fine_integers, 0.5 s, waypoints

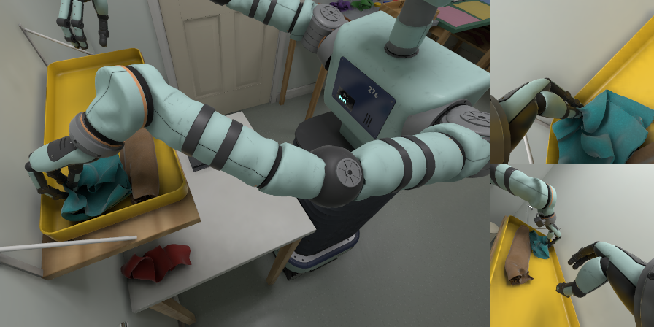R 651 -187 472, 25 32 -91, 56 72 41, 40, tips 13 13 104, 17 65 106, 3 66 105. L 749 42 369, 30 0 -95, -95 0 -30, 0, tips 11 -33 106, 22 -40 105, 1 -42 107. Base. Camera 583 335 709, -26 -53 -80, -91 41 3
65065,-18712,47206,9589,27896,5922,4018,1254,1289,10434,1743,6546,10550,318,6587,10525,74886,4249,36913,-20584,20572,-3120,0,1090,-3295,10595,2193,-3965,10476,106,-4182,10728,0,0,0

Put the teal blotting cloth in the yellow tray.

65071,-18712,47203,9594,27905,5915,4020,1270,1282,10510,1740,6551,10548,302,6589,10581,74546,4293,36847,-20587,20570,-3120,0,1290,-4295,10295,1793,-3866,10376,306,-3983,10428,17,0,1
